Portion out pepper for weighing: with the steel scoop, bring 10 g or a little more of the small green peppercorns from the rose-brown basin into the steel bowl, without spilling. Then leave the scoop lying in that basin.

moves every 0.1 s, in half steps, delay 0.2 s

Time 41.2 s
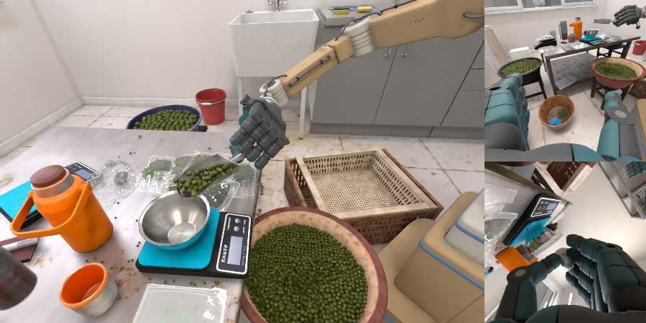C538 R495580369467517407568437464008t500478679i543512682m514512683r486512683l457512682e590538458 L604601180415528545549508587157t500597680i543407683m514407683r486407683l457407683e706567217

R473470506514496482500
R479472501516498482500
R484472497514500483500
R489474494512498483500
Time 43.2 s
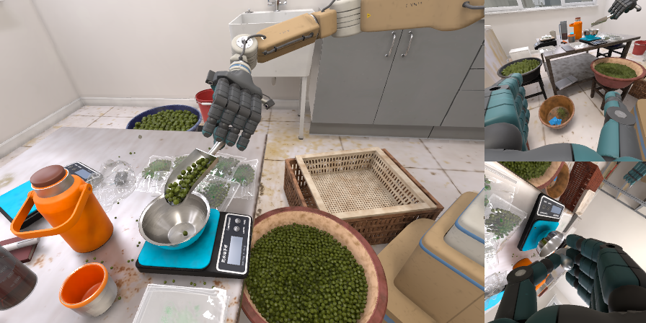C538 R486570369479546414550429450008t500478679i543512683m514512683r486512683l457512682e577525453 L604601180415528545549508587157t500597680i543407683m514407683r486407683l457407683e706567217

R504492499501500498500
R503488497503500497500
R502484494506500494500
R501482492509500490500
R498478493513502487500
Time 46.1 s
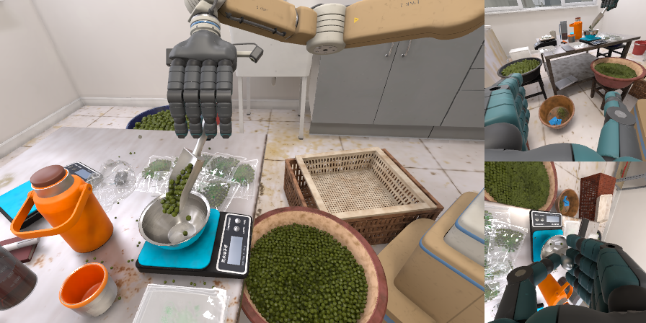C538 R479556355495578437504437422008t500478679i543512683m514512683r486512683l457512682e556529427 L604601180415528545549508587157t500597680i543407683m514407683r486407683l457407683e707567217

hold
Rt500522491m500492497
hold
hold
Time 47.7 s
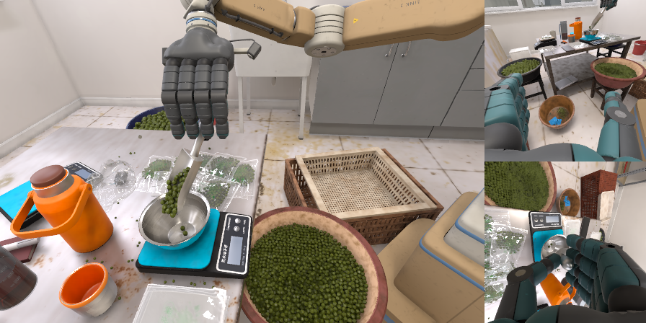C538 R478554353495580440496440420008t500478679i543512683m514512683r486512683l457512682e553529423 L604601180415528545549508587157t500597680i543407683m514407683r486407683l457407683e707567217

R497488491502508492500
R497490491502508492500
R496490492502508494500
R496490492502506494500
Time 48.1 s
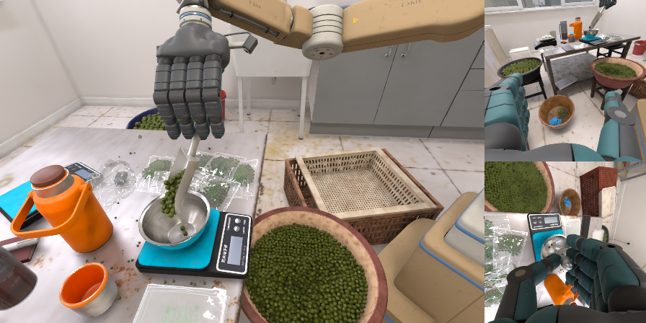C538 R476553351497582442488443419008t500478679i543512683m514512683r486512683l457512683e551529418 L604601180415528545549508587157t500597680i543407683m514407683r486407683l457407683e707567217

R497490495502506494500
R499492496501504496500
R501494498501502498500
R503494499501502498500
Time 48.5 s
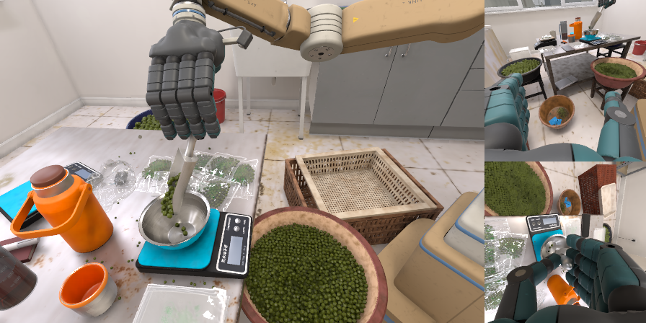C538 R475552349498583444482445419008t500478679i543512683m514512683r486512683l457512683e549529413 L604601180415528545549508587157t500597680i543407683m514407683r486407683l457407683e707567217

hold
hold
hold
hold
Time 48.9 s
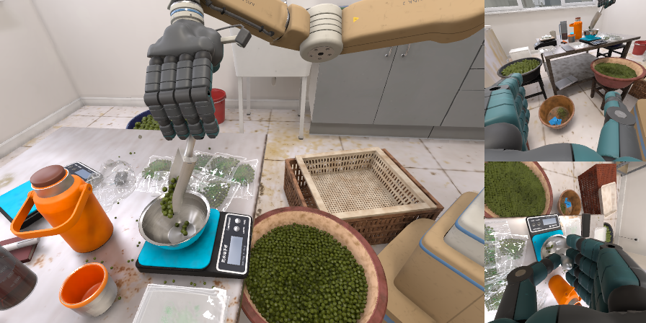C538 R475552349499583445480445419008t500478679i543512683m514512683r486512683l457512683e548528412 L604601180415528545549508587157t500597680i543407683m514407683r486407683l457407683e707567217

hold
hold
hold
hold
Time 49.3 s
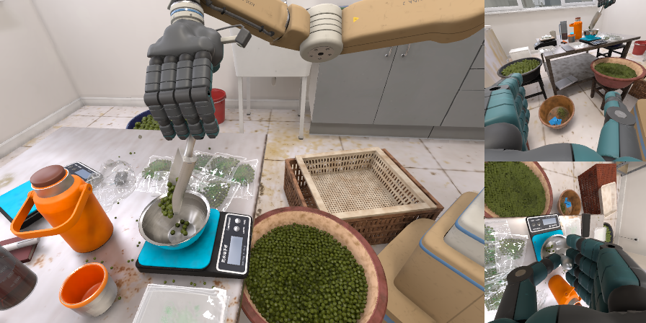C538 R475552349499583444480445419008t500478679i543512683m514512683r486512683l457512683e548528412 L604601180415528545549508587157t500597680i543407683m514407683r486407683l457407683e707567217

hold
hold
R500494500
R498494499499502497500
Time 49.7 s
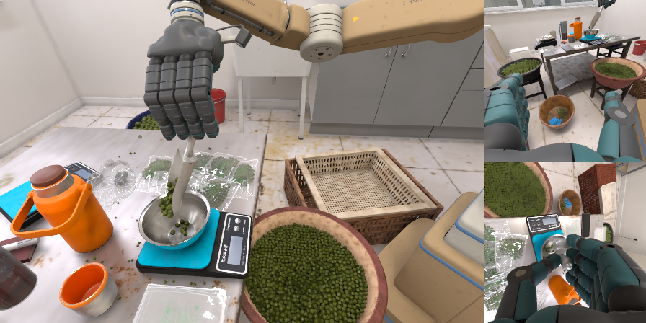C538 R475551349499583444480445419008t500478679i543512683m514512683r486512683l457512683e548528412 L604601180415528545549508587157t500597680i543407683m514407683r486407683l457407683e707567217

R497494497499506496500
R495492496502508494500
R493492496502508492500
R494490494501508492500
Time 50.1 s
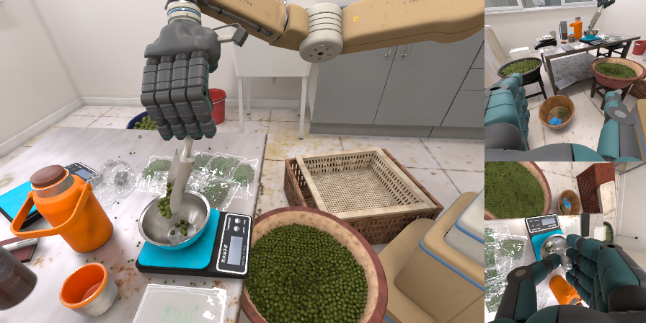C538 R474551348500583444477446419008t500478679i543512683m514512683r486512683l457512683e547528410 L604601180415528545549508587157t500597680i543407683m514407683r486407683l457407683e707567217

R494492492501508492500
R494490494501508492500
R494490494501508492500
R496492494502508494500
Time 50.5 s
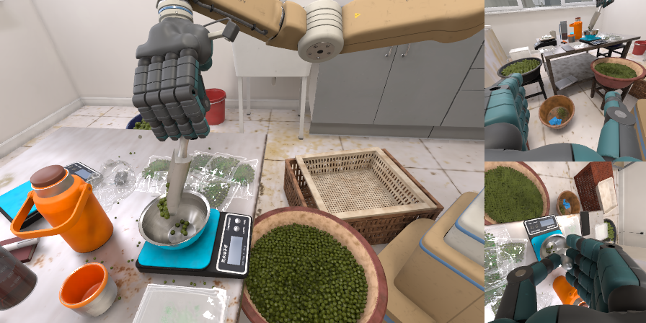C538 R471550347502584445468449420008t500478679i543512683m514512683r486512683l457512683e545526405 L604601180415528545549508587157t500597680i543407683m514407683r486407683l457407683e707567217

R497494495502506494500
R499492497501504496500
R501494498501504498500
hold
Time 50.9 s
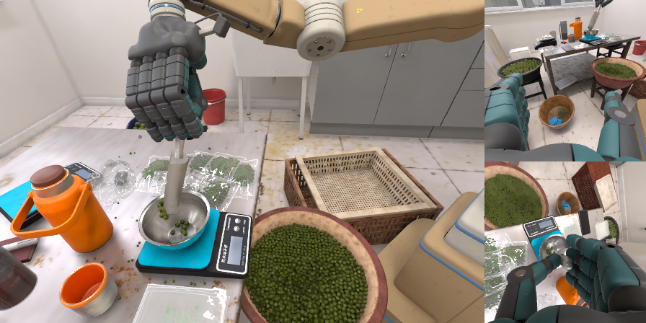C538 R470550346504584446462451422008t500478679i543512683m514512683r486512683l457512683e543523399 L604601180415528545549508587157t500597680i543407683m514407683r486407683l457407683e707567217

R502496501
hold
R504494501498500499500
hold
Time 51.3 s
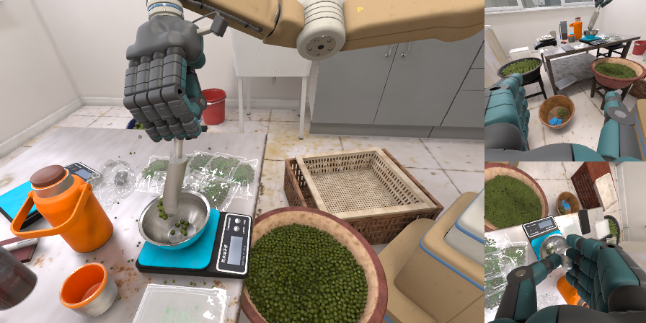C538 R469549345504584446460452422008t500478679i543512683m514512683r486512683l457512683e543522398 L604601180415528545549508587157t500597680i543407683m514407683r486407683l457407683e707567217

R504496501
hold
hold
hold
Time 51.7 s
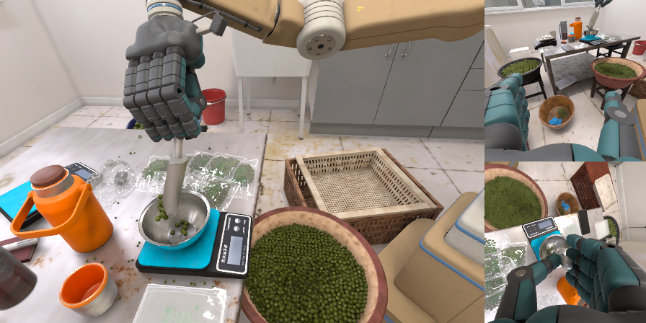C538 R469549345505584446460452422008t500478679i543512683m514512683r486512683l457512683e543522398 L604601180415528545549508587157t500597680i543407683m514407683r486407683l457407683e707567217

hold
hold
hold
hold
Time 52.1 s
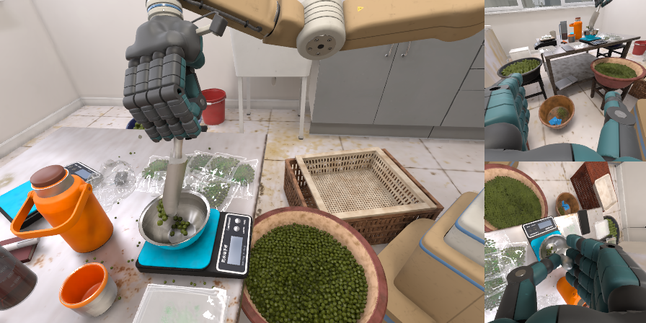C538 R469549345505584446460452422008t500478679i543512683m514512683r486512683l457512683e543522398 L604601180415528545549508587157t500597680i543407683m514407683r486407683l457407683e707567217

hold
hold
hold
hold
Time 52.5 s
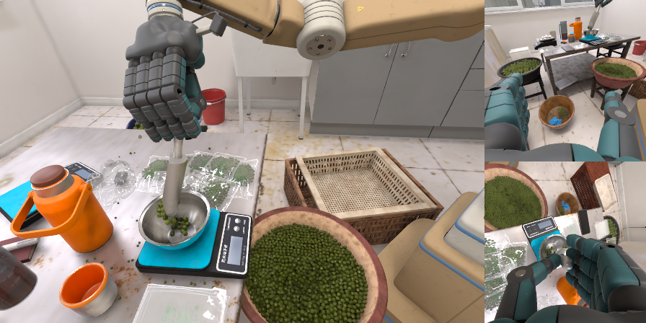C538 R469549345505584446460452422008t500478679i543512683m514512683r486512683l457512683e543522398 L604601180415528545549508587157t500597680i543407683m514407683r486407683l457407683e707567217

hold
hold
hold
hold
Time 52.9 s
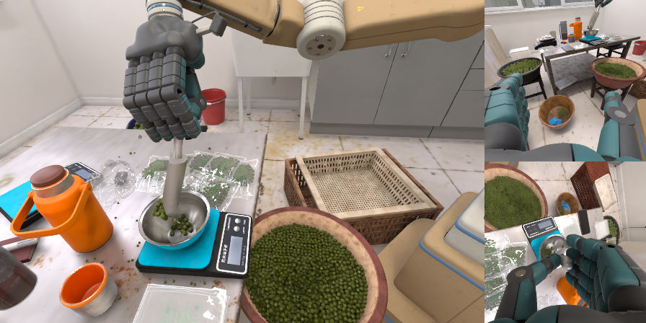C538 R469549345505584446460452422008t500478679i543512683m514512683r486512683l457512683e543522398 L604601180415528545549508587157t500597680i543407683m514407683r486407683l457407683e707567217

hold
hold
hold
hold
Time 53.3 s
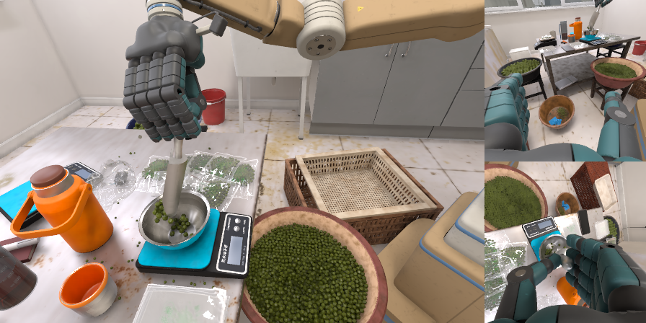C538 R469549345505584446460452422008t500478679i543512683m514512683r486512683l457512683e543522398 L604601180415528545549508587157t500597680i543407683m514407683r486407683l457407683e707567217

hold
hold
hold
hold
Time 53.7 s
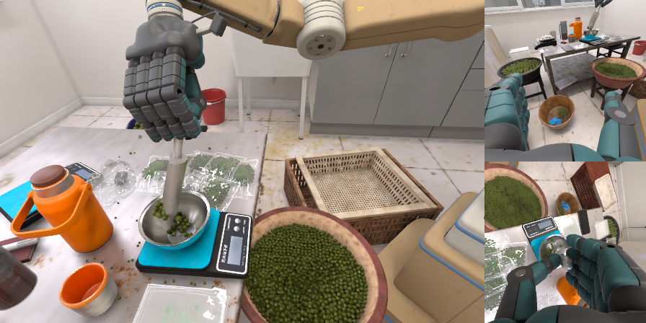C538 R469549345505584446460452422008t500478679i543512683m514512683r486512683l457512683e543522398 L604601180415528545549508587157t500597680i543407683m514407683r486407683l457407683e707567217

hold
hold
hold
hold
hold
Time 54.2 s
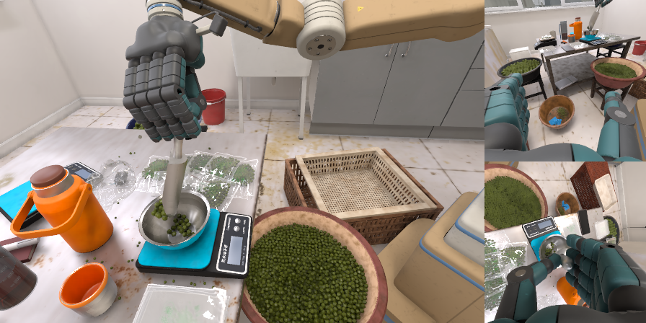C538 R469549345505584446460452422008t500478679i543512683m514512683r486512683l457512683e543522398 L604601180415528545549508587157t500597680i543407683m514407683r486407683l457407683e707567217

hold
hold
hold
R504496501500502500500
R502496501499502497500
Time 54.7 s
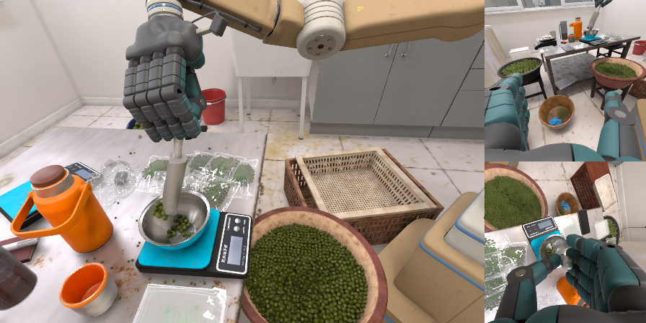C538 R469549345505584446460452422008t500478679i543512683m514512683r486512683l457512683e543522398 L604601180415528545549508587157t500597680i543407683m514407683r486407683l457407683e707567217

R499496502497504495500
R497494501498506493500
R495494503498508493500
R497494503498508493500
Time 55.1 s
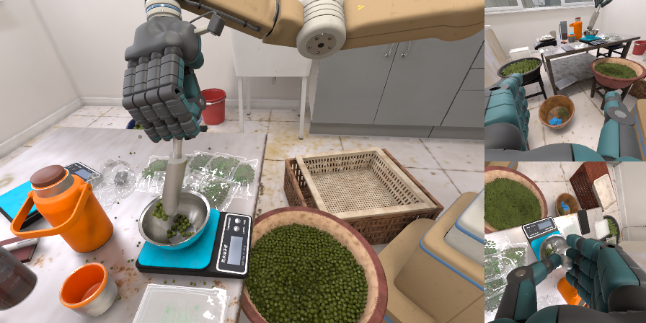C538 R469549346506583445458452423008t500478679i543512683m514512683r486512683l457512683e543521397 L604601180415528545549508587157t500597680i543407683m514407683r486407683l457407683e707567217

R497496501497508495500
R499496502497506495500
R501496503499504497500
R502494501501504498500
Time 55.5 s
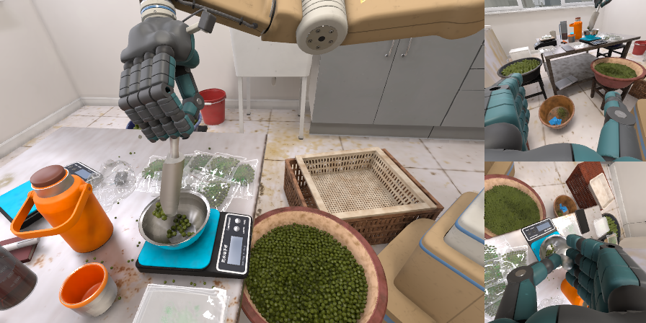C538 R467549346507582443451453427008t500478679i543512683m514512683r486512683l457512683e542518394 L604601180415528545549508587157t500597680i543407683m514407683r486407683l457407683e707567217

Rt500523490m500493498
hold
hold
hold
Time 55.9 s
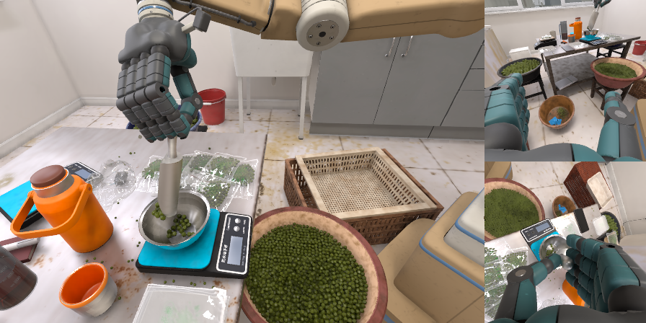C538 R466549346508582443448454428008t500478679i543512683m514512683r486512683l457512683e541516392 L604601180415528545549508587157t500597680i543407683m514407683r486407683l457407683e707567217

R506496502497500501500
hold
R506496502498502499500
R504496499499506497500
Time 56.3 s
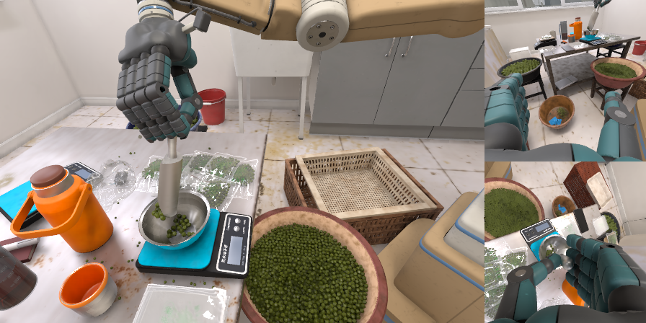C538 R466549346507581442448454428008t500478679i543512683m514512683r486512683l457512683e541516393 L604601180415528545549508587157t500597680i543407683m514407683r486407683l457407683e707567217

R503496499497508495500
R502496501496508492500
R501496503496508494500
R501496503499508496500
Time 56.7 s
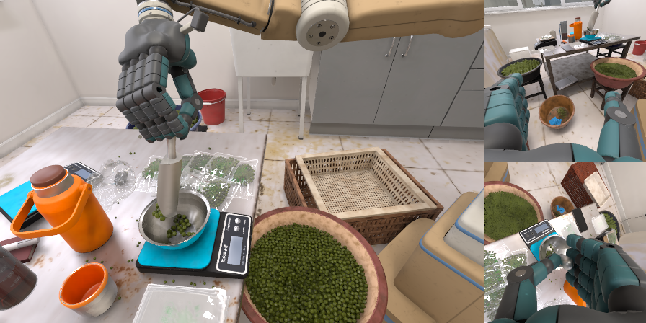C538 R465549346508580441443455432008t500478679i543512683m514513683r486512683l457512683e541515392 L604601180415528545549508587157t500597680i543407683m514407683r486407683l457407683e707567217

R503496503499506497500
hold
hold
hold
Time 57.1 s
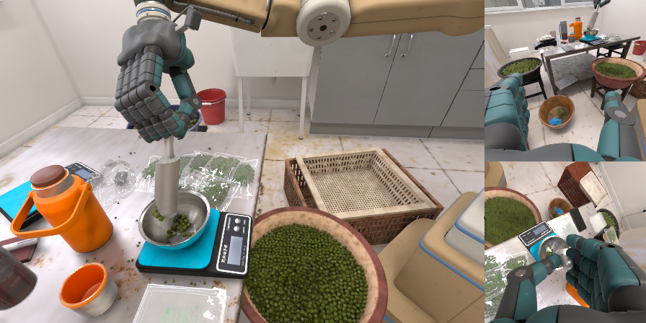C538 R464549346508579439439456434008t500478679i543512683m514513683r486512683l457512683e541513391 L604601180415528545549508587157t500597680i543407683m514407683r486407683l457407683e707567217

hold
hold
R511496499
hold
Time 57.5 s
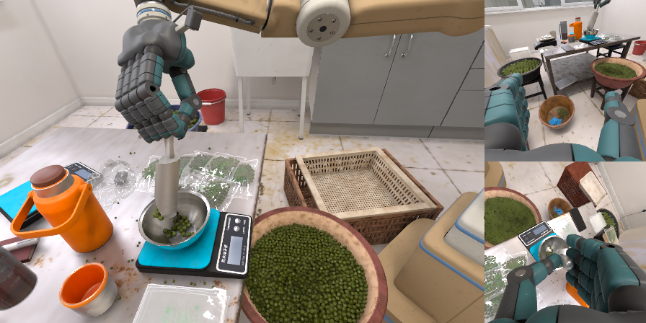C538 R464549346508579439439455434008t500478679i543512683m514513683r486512683l457512683e541513391 L604601180415528545549508587157t500597680i543407683m514407683r486407683l457407683e707567217

hold
hold
R508496501500500500500
hold
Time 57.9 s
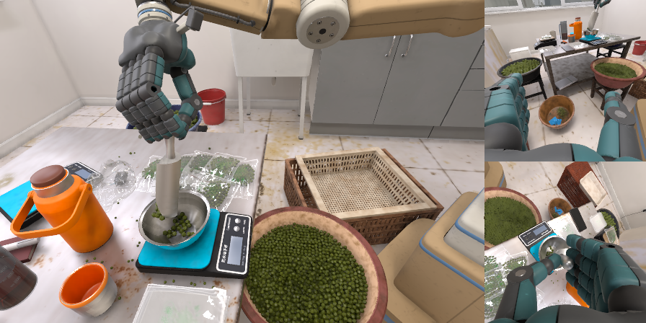C538 R465549346507579439439456434008t500478679i543512683m514513683r486512683l457512683e541515392 L604601180415528545549508587157t500597680i543407683m514407683r486407683l457407683e707567217

hold
hold
hold
hold
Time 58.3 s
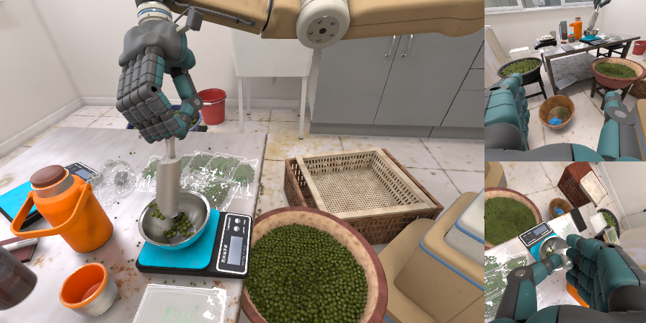C538 R465549346508579440439456434008t500478679i543512683m514513683r486512683l457512683e541514392 L604601180415528545549508587157t500597680i543407683m514407683r486407683l457407683e707567217

hold
hold
hold
hold
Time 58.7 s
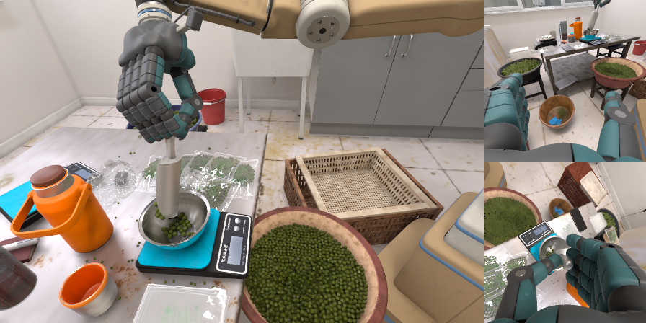C538 R465549346508579440439456434008t500478679i543512683m514513683r486512683l457512683e541514392 L604601180415528545549508587157t500597680i543407683m514407683r486407683l457407683e707567217

hold
hold
hold
R506496502498502499500
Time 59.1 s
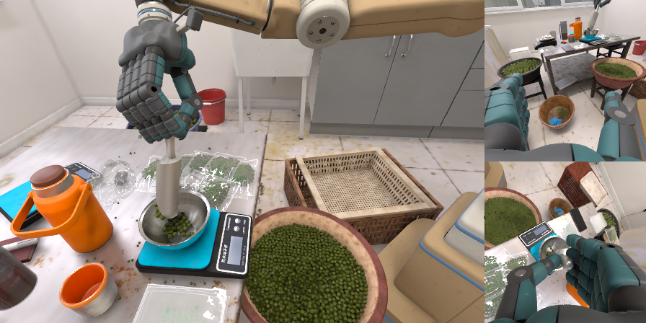C538 R465549346508579440439456434008t500478679i543512683m514513683r486512683l457512683e541514392 L604601180415528545549508587157t500597680i543407683m514407683r486407683l457407683e707567217

R505496504498504499500
R504496506499506497500
R504496508497506497500
R503496505495508496500
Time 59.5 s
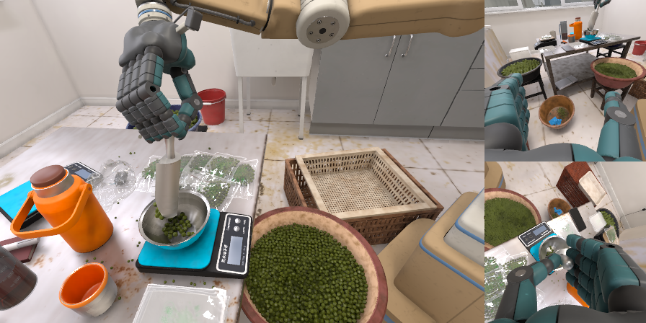C538 R464550346507579439437456436008t500478679i543512683m514513683r486512683l457512683e541514392 L604601180415528545549508587157t500597680i543407683m514407683r486407683l457407683e707567217

R503496503497508497500
R506498502499506497500
R506496502
hold
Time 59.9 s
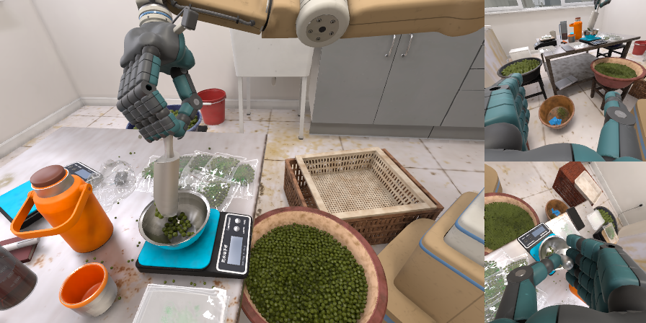C538 R463550347506577437433457440008t500478679i543512683m514513683r486512683l457512683e541514393 L604601180415528545549508587157t500597680i543407683m514407683r486407683l457407683e707567217

hold
R508496501500500500500
hold
hold
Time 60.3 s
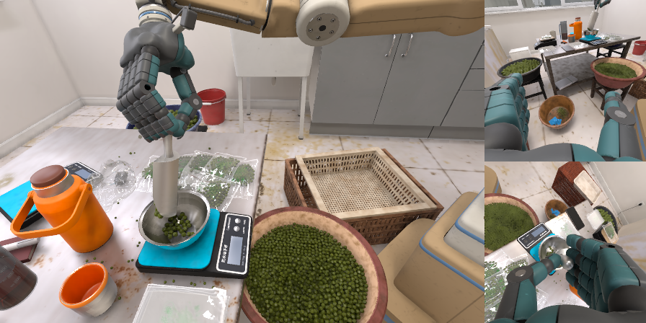C538 R463550347506577437432457440008t500478679i543512683m514513683r486512683l457512683e541513392 L604601180415528545549508587157t500597680i543407683m514407683r486407683l457407683e707567217

R511496499499498504500
R512494502499494508500
R515496505501488511500
R520494504499484515500
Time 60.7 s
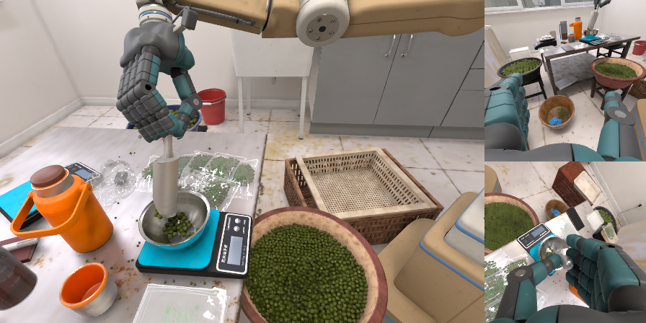C538 R463550347506577437434456440008t500478679i543512683m514513683r486512683l457512683e541514392 L604601180415528545549508587157t500597680i543407683m514407683r486407683l457407683e707567217

R527496502500480519500
R532498506501476521500
R533500509501476523500
R532502511499476523500
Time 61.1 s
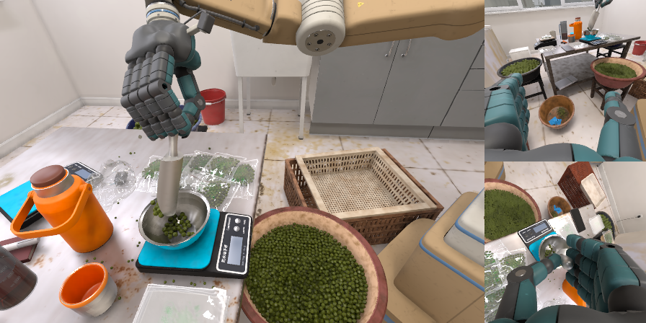C538 R468550348504579439451448430008t500478679i543512683m514513683r486512683l457512683e544522401 L604601180415528545549508587157t500597680i543407683m514407683r486407683l457407683e707567217

R531504514497476522500
R529504516496478524500
R527506519496480526500
R527506519494478525500
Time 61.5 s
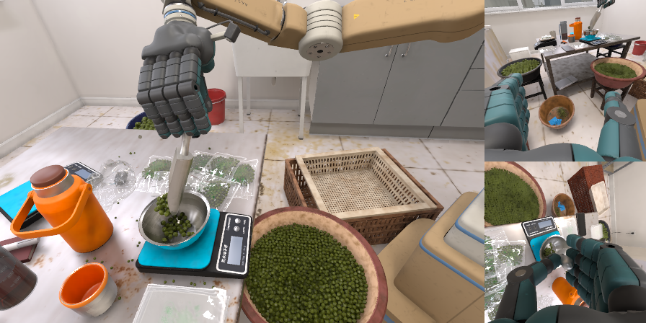C538 R473551351501579439474441424008t500478679i543512683m514513683r486512683l457512683e548528413 L604601180415528545549508587157t500597680i543407683m514407683r486407683l457407683e707567217

R526510523494478525500
R525514525492480525500
R522516528489482526500
R522516528488482525500
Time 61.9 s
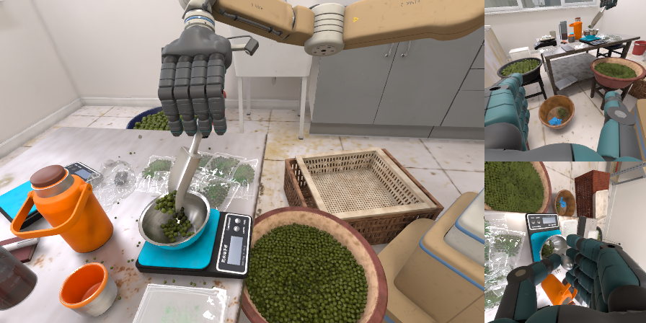C538 R478554355496577436496436423008t500479679i543512683m514513683r486512683l457512683e553529424 L604601180415528545549508587157t500597680i543407683m514407683r486407683l457407683e707567217

R520518530487482527500
R517520531487484527500
R517522533485486527500
R517522531483486526500
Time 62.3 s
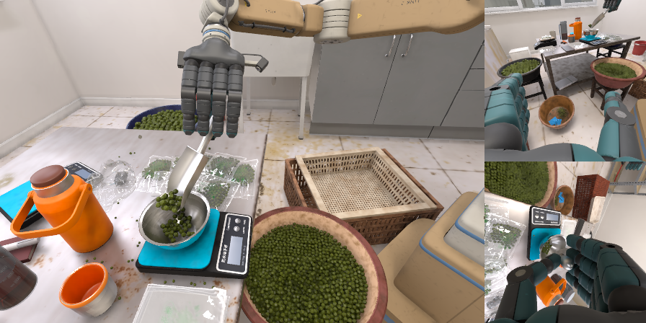C538 R481558360491569429519431430008t500479679i543512683m514513683r486512683l457512683e562527438 L604601180415528545549508587157t500597680i543407683m514407683r486407683l457407683e707567217

R517522531481488525500
R518522529481490525500
R518524529481492527500
R517526525479494527500
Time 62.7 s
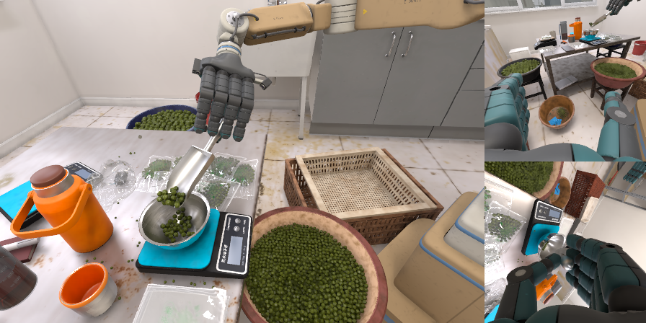C538 R484564367486557419539428442008t500479679i543512683m514513683r486512683l457512683e571523448 L604601180415528545549508587157t500597680i543407683m514407683r486407683l457407683e706567217

R519526521479496527500
R520524517479498527500
R523524514477500526500
R526524511477500526500
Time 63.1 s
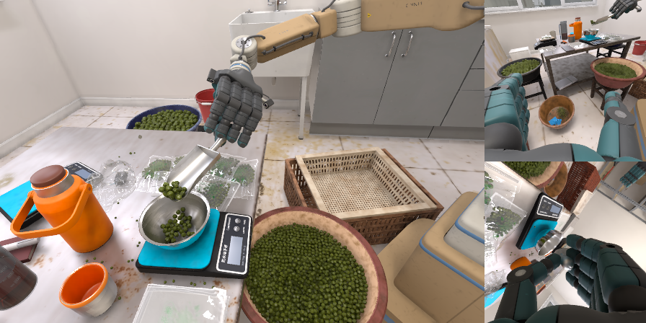C538 R487570372479541411555430455008t500479679i543512683m514513683r486512683l457512683e578525454 L604601180415528545549508587157t500597680i543407683m514407683r486407683l457407683e706567217

R532526504477502526500
R541526497479502527500
R559528488479502525500
R572530479482502524500
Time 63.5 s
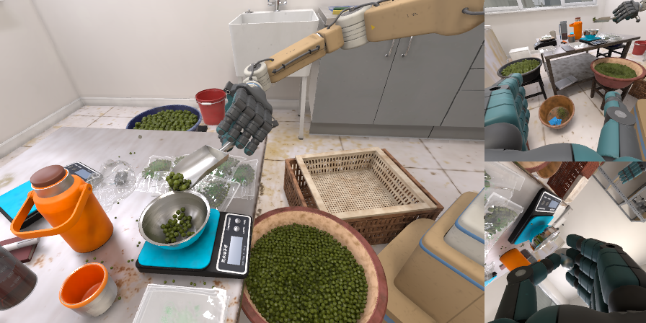C538 R492577373473520406567434466008t500479679i543512683m514513683r486512683l457512683e585534456 L604601180415528545549508587157t500597680i543407683m514407683r486407683l457407683e706567217

R585534473486500518500
R590538468489498513500
R590542468495496509500
R586548469498496506500
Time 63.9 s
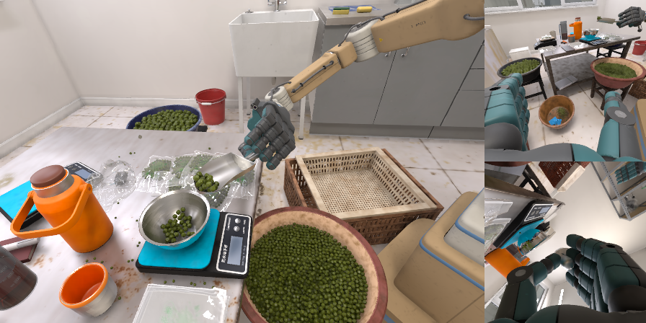C538 R508584369470504405576441473008t500479679i543512683m514513683r486513683l457512683e596544459 L604601180415528545549508587157t500597680i543407683m514407683r486407683l457407683e706567217

R579558471501496503500
R572568473505494497500
R564574477510492495500
R555578480515492492500
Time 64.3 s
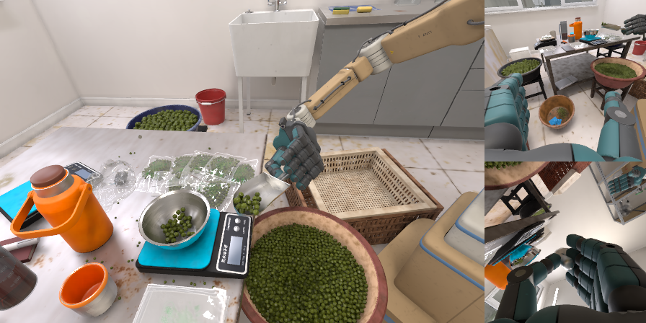C538 R525597362471502404579444475008t500479679i543512683m514513683r486513683l457512683e609555459 L604601180415528545549508587157t500597680i543407683m514407683r486407683l457407683e706567217

R545578485519494487500
R537574489523494482500
R528568492527494481500
R521564494529494482500
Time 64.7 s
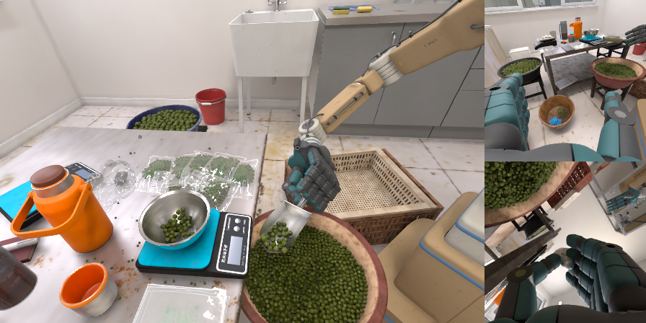C538 R536614358475514404576441472008t500479679i543512683m514513683r486513683l457512683e618565455 L604601180415528545549508587157t500597680i543407683m514407683r486407683l457407683e706567217

R516558497528494480500
R511554497528494480500
R508550494528494480500
R504546493527496481500
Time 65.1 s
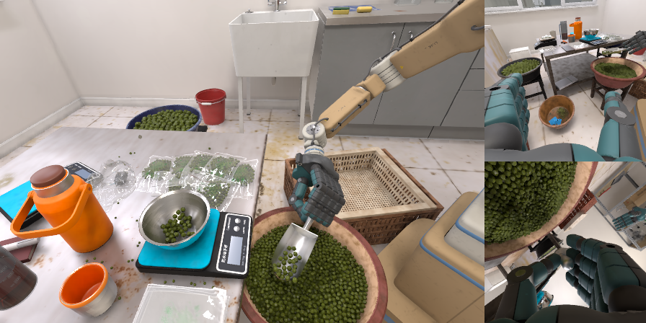C538 R541629357482536408568437462008t500479679i543512683m514513683r486513683l457512683e619567453 L604601180415528545549508587157t500597680i543407683m514407683r486407683l457407683e706567217

R499540489526498483500
R494534485526498483500
R490526484524498485500
R490520486521500488500
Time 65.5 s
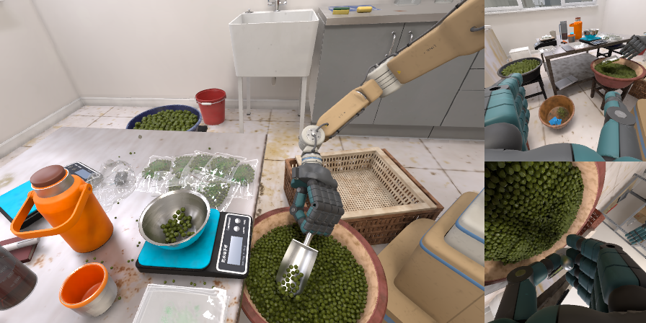C538 R541641354491557418560438450008t500479679i543512683m514513683r486513683l457512683e614572447 L604601180415528545549508587157t500597680i543407683m514407683r486407683l457407683e706567217

R493512489515500492500
R496504494508500494500
R496500499
R500498500502500501500
